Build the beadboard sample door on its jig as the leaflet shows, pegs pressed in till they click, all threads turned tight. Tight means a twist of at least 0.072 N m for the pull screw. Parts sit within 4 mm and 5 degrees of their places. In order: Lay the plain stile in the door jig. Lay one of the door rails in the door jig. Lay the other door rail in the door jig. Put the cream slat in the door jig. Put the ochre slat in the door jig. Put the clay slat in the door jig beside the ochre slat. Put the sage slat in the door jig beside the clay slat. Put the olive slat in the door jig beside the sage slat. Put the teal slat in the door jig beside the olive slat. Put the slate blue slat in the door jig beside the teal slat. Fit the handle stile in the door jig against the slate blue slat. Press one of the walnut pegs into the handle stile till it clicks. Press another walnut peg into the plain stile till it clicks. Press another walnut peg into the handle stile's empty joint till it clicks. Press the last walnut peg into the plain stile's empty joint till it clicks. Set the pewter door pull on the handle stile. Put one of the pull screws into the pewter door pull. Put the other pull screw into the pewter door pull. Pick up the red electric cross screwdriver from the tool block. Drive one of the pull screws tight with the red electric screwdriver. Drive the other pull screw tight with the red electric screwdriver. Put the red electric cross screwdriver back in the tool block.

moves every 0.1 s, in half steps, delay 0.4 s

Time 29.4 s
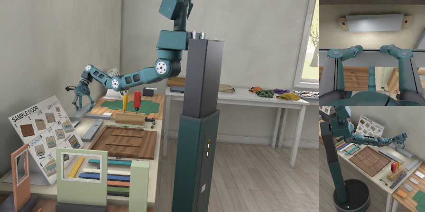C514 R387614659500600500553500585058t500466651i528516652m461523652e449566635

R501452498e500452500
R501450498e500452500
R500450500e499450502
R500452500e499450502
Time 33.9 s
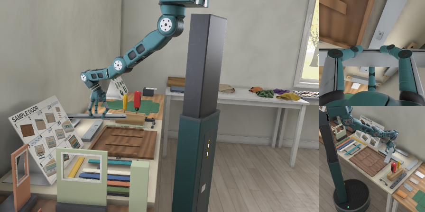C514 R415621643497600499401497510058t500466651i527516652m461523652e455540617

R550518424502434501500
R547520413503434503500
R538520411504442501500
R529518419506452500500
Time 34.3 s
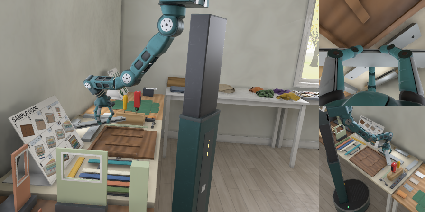C514 R424627635499600496408497462058t500466651i527516652m461523652e468556606

R518514436504466501500
R510510458502480501500
R503504481500490500500
hold
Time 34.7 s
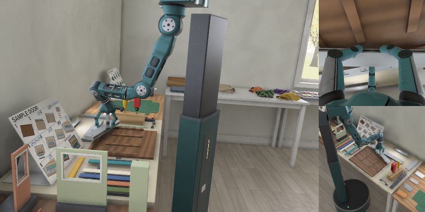C514 R433631618500600497434498425058t500466651i527516652m461523652e486566593

R500498500
hold
hold
R500502500502500501500
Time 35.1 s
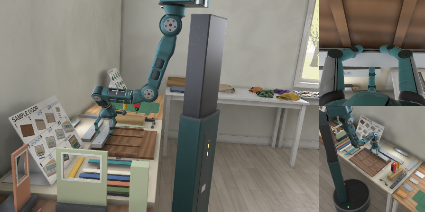C514 R436633609500600500449500414058t500466651i527516652m461523652e492568589

R497506500
R497512500
R496514499500502503500
R497514500
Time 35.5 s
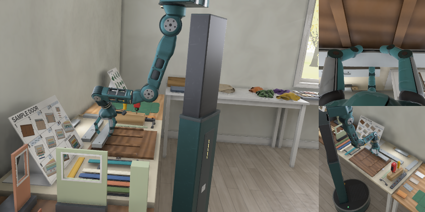C514 R436633609500600500449500414058t500466651i527516652m461523652e492568589

R497510500
R497506500500500500500
R497506500
Rt500499500i497498499m509495499
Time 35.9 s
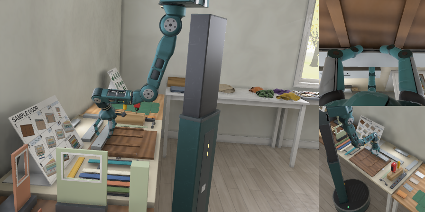C514 R435636609499600500448500414058t500466651i527516652m461523652e492568589

R496506499t500491501i507504501m502499500
Rt500487501i514508501m498501500
R497506500t500487501i514508501m497502501
Rt500490500i512507500m495503501
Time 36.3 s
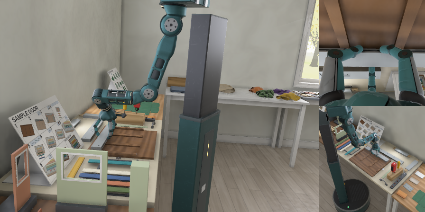C514 R435637609499600500448500414058t500466651i527516652m461523652e492568589

Rt500496500i506503500
Rt500499500i501501500m493504502
Rt500502500m492505502
hold
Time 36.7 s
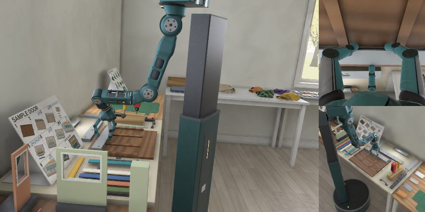C514 R435637609498600501448499414075t500453653i540523653m462522651e492568589

Rt500501500m491505501
Rm491505501
Rm491505501
R500504500m492505501
R500500500
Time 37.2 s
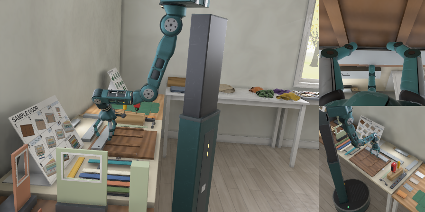C514 R435637609498600501448499414079t500451652i543525653m461523652e492568589

R500492500
R498478511500496497500
R495466524500494500500m504498500
R486458546500488500500m506497500
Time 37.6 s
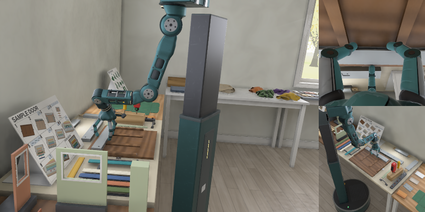C514 R435637609498600501448499414083t500451652i543525653m456525652e492568589

R476454570501480498500t500501500i498499500m501499500
R464450593500474497500m504498500
R459452608500470497500t500502500i497498500
R455454615501468498500t500507499i492495498m509495498
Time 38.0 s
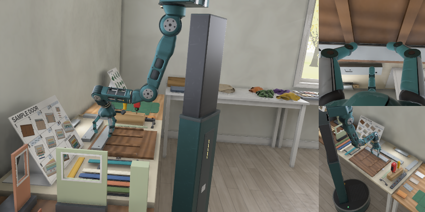C514 R434632612498600500451499413085t500451652i543525653m453527653e492568589

R457454616502468501500t500501500i500500499m502499500
R457454616502468501500t500499500i502501500
R455454615502468501500
R454452616502468501500
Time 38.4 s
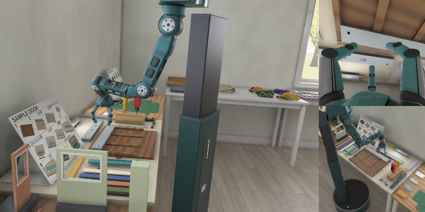C514 R427622632500600500469500405079t500453652i541523653m457525653e486566595

R455454615502468501500
R455454615502468501500
R457454613503468503500
R460458603502472504500
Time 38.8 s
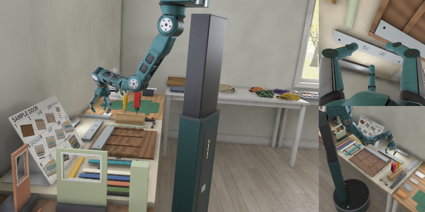C514 R418612656500600500491500400077t500453652i541523652m459524653e476560606

R467466586502476504500
R476474561503482503500
R484482536503488503500
R491492516
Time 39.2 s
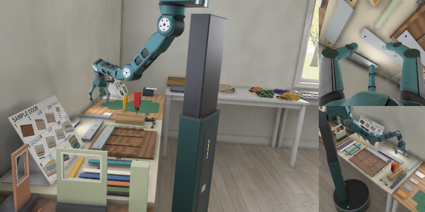C514 R409603680499600500514500401078t500453652i541524653m459524653e466548621

hold
hold
hold
B502500505
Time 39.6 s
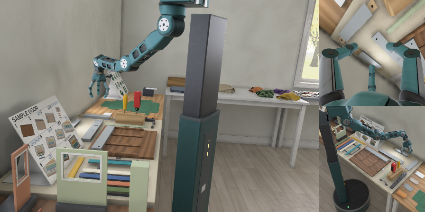C514 R405598692498600501526501403078t500453652i541524653m459524653e461537631

B506500518
B512500537
R494502498 B518501554
B521501563
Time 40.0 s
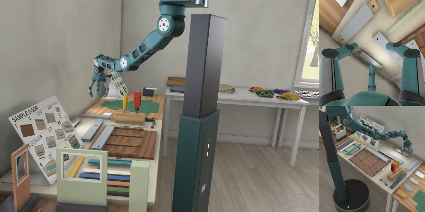C514 R405598692497600501526502403078t500453652i541524653m459524653e461537632

B521501563
B518501554
B514501539
B507500519
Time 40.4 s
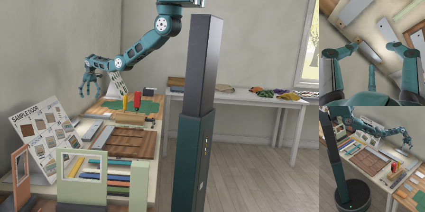C514 R388598679497600501536502407078t500453652i541524653m459524653e452537627

R506496502
R506498505
hold
hold
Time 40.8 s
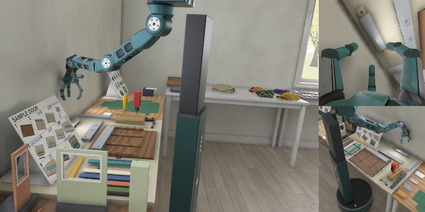C514 R367598661498600501549502413078t500453652i541524653m459524653e438537618

hold
hold
hold
hold
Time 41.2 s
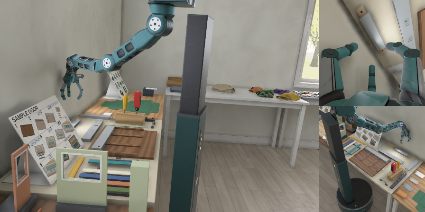C514 R369598662497600500549502413078t500453652i541524653m459524653e438537618

hold
R500504500
R498516499e500516500
R498530499e500532500
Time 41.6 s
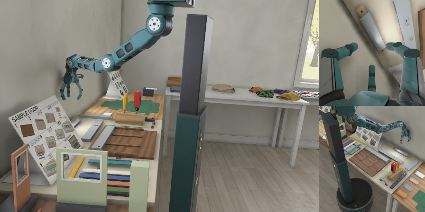C514 R368598662497600500549502413078t500453652i541524653m459524653e438537618

R500544500e500544500
R500552500e500544500
R502554501e500542500
R500544500e500540500
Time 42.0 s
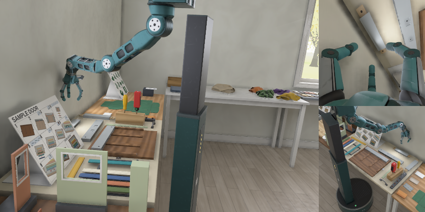C514 R368600662497600500549502413078t500453652i541524653m459524653e438538618

R500540500e500540500
R500538500e500542500
R500540500e500542500
R500542500e500542500
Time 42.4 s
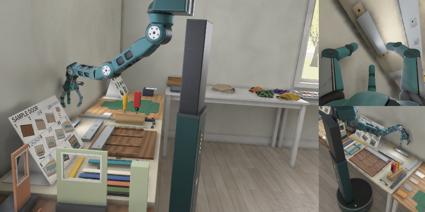C514 R368611662497600500549502413078t500453652i541524653m459524653e438547618

R500542500e500542500
R500540500e500542500
R500540500e500542500
R500540500e500542500
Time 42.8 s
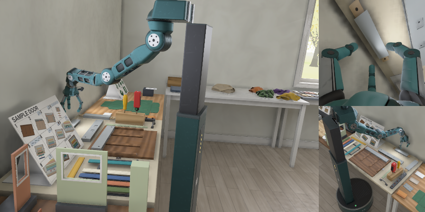C514 R368619662497600500549502413078t500453652i541524653m459524653e438555618

R500542500e500542500
R500540500e500542500
R500532500e500542500
R500518500e500532500
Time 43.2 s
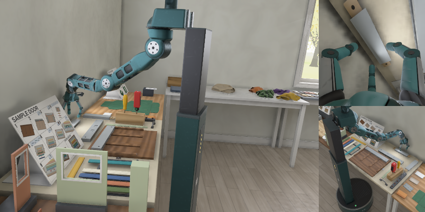C514 R368628662497600500549502413078t500453652i541524653m459524653e438564618

hold
hold
hold
hold
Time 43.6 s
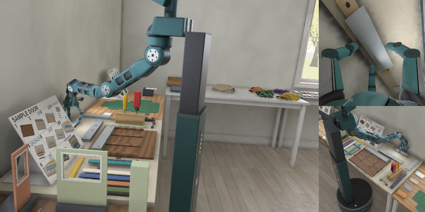C514 R368635662497600500549502413078t500453652i541524653m459524653e438573618

hold
R500506500
R500510500
R499514502
R499516502
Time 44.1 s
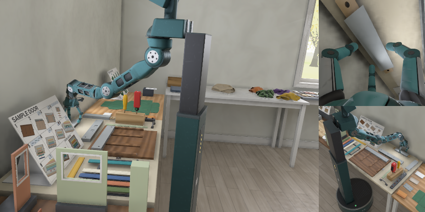C514 R368635662497600500549502413078t500453652i541524653m459524653e438574618

R499518502
R500516500
R500510500
R500508500
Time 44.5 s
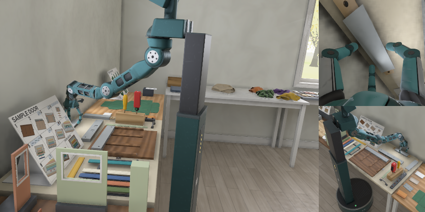C514 R368638662497600500549502413078t500453652i541524653m459524653e438574618

hold
hold
hold
Rt500505500i496497500m505497499
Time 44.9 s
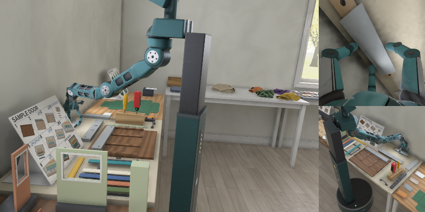C514 R368640662497600500549502413078t500453652i541524653m459524653e437573618

hold
Rt500505500
Rt500505500i496497500m504498500
Rt500505500i499500500m504498500
Rt500499500
Rt500498500m504498500
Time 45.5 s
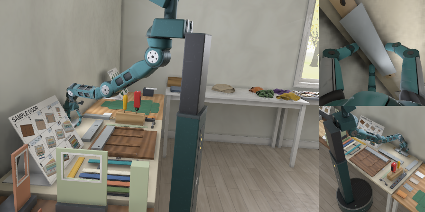C514 R368641662497600500549502413072t500456652i539522653m462522652e437573618

Rm504498500
Ri499500500m504498500
Rt500502499i497498499m502499499
Rt500506499i492495498m506497498
Rt500509498i488493497m510494497
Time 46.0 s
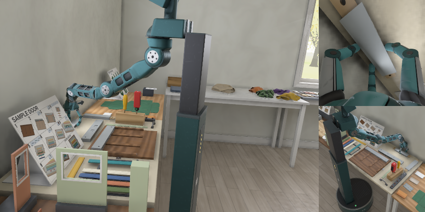C514 R368641662497600500549502413068t500458652i539522653m466520652e437573618

Rt500509498i487493497
hold
Rm508495498
Rt500505499
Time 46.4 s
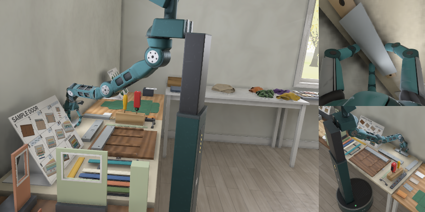C514 R368641662497600500549502413064t500460652i538522652m468519652e437573618

hold
R500498500
R500496500
R500490500
R500484500
R500478500
R501476498
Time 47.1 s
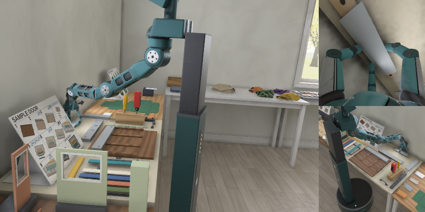C514 R368641662497600500549502413060t500464651i538522652m470517652e437573618

R500476500
R500482500
R500488500
hold
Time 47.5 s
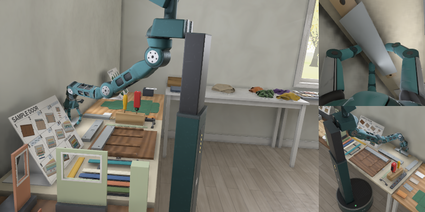C514 R368637662497600500549502413060t500464651i538522652m470517652e438574618

hold
hold
R500496500
R500482500e500484500
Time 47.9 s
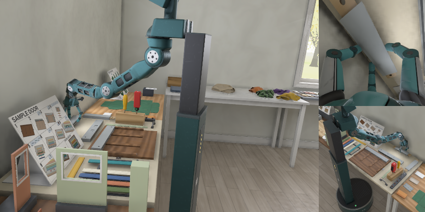C514 R368634662497600500549502413060t500464651i538522652m470517652e438574618

R500466500e500466500
R500450500e500454500
R502444501e500454500
R500446500e500456500
R500456500e500458500
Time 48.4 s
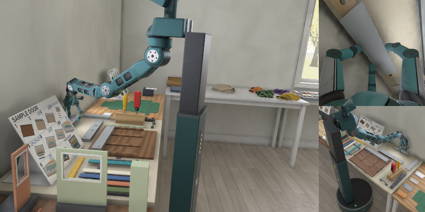C514 R368632662497600500549502413060t500464651i538522652m470517652e438573618

R501460498e500458500
R500462500e500456500
R500470500e500458500
Re500476500
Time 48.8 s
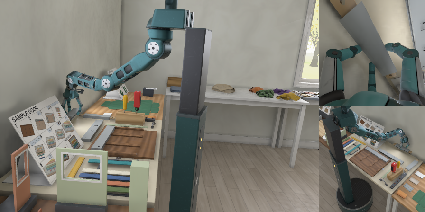C514 R368621662497600500549502413060t500464651i538522652m470517652e438564618

hold
hold
hold
hold
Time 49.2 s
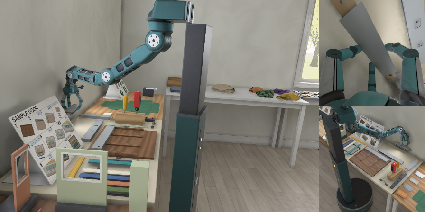C514 R368614662497600500549502413060t500464651i538522652m470517652e438555618

R515498498500506500500
R532500496498514499500
R559506493500526497500
R583508490500536497500
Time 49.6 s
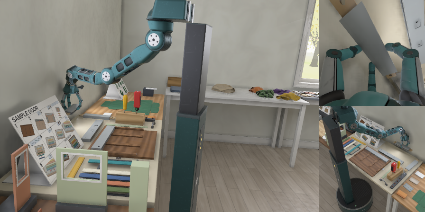C514 R368615662497600500549502413060t500464651i538522652m470517652e438555618

R608512486500546497500
R624512486498552496500
R629514486497556497500
R631514487498558499500
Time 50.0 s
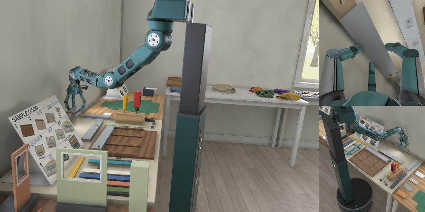C514 R376615661498600501537501407060t500464651i538522652m470517652e442560616

R631516487500558497500
R631516484500558497500
R631516484498556499500
R632518486498556499500
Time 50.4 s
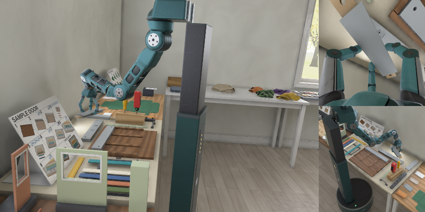C514 R401618658499600500501500400060t500464651i538522652m470517652e457574611

R632520486498558499500
R629522486500558497500
R629526486501556496500
R625530487501554496500
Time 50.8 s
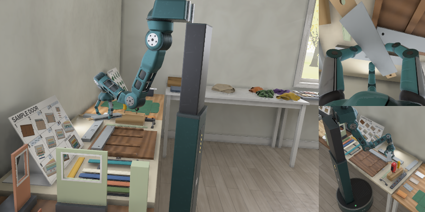C514 R428621655498600500461500408060t500464651i538522652m470517652e473583605

R610532487502548494500
R591530490501540493500
R565522493501530493500
R541516496502520494500
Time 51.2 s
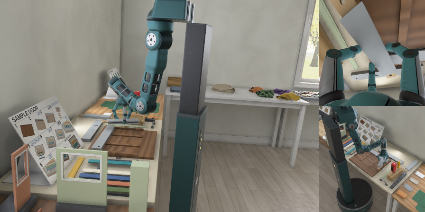C514 R455626651500600501428501431060t500464651i538522652m470517652e488588598

R518508497
R507504498500502497500
hold
hold
